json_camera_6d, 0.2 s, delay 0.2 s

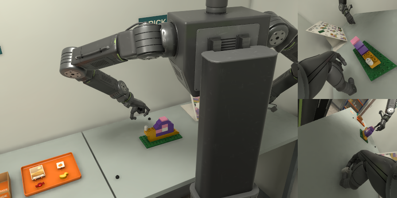R 495 146 1440, 3 88 47, -98 13 -18, 8, tips 15 23 91, 15 51 92, 5 37 62, -8 34 55, -18 33 50. L -43 93 1380, 4 88 47, -87 26 -41, 26, tips 14 -12 91, 14 -64 92, 5 -37 58, -8 -34 51, -19 -34 46. Base. Camera 817, -3 -89 -46
{"right": {"position": [0.495, 0.146, 1.440], "rotation": [0.217, 0.449, -0.867, -0.976, 0.128, -0.178], "gripper": 0.008, "thumb": [0.015, 0.023, 0.091], "index": [0.015, 0.051, 0.092], "middle": [0.005, 0.037, 0.062], "ring": [-0.008, 0.034, 0.055], "little": [-0.018, 0.033, 0.050]}, "left": {"position": [-0.043, 0.093, 1.380], "rotation": [0.488, 0.395, -0.778, -0.872, 0.262, -0.414], "gripper": 0.026, "thumb": [0.014, -0.012, 0.091], "index": [0.014, -0.064, 0.092], "middle": [0.005, -0.037, 0.058], "ring": [-0.008, -0.034, 0.051], "little": [-0.019, -0.034, 0.046]}, "base": [0.000, 0.000, 0.000]}

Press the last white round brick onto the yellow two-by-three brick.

{"right": {"position": [0.495, 0.146, 1.441], "rotation": [0.217, 0.448, -0.867, -0.976, 0.129, -0.178], "gripper": 0.002, "thumb": [0.015, 0.027, 0.088], "index": [0.016, 0.045, 0.089], "middle": [0.005, 0.037, 0.061], "ring": [-0.008, 0.034, 0.054], "little": [-0.018, 0.033, 0.050]}, "left": {"position": [-0.064, 0.082, 1.416], "rotation": [0.564, 0.368, -0.739, -0.825, 0.284, -0.488], "gripper": 0.025, "thumb": [0.014, -0.013, 0.091], "index": [0.014, -0.065, 0.091], "middle": [0.005, -0.037, 0.062], "ring": [-0.008, -0.034, 0.056], "little": [-0.018, -0.033, 0.049]}, "base": [0.000, 0.000, 0.000]}
